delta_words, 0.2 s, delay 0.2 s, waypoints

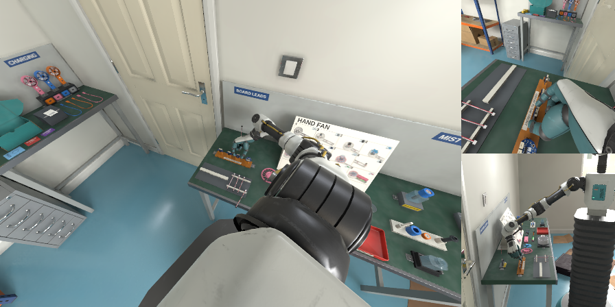R 40 689 521, -19 87 -45, -91 1 42, 17, tips 15 24 124, 15 69 125, 6 44 69, -10 41 62, -22 39 56. Base. Head -48 52. Camera 1540, 0 79 61, 100 0 0

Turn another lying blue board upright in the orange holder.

R right 1 down 4 tipleft 1 close 15t500503500i500497499m500500501r500500500l500500500 B500501500
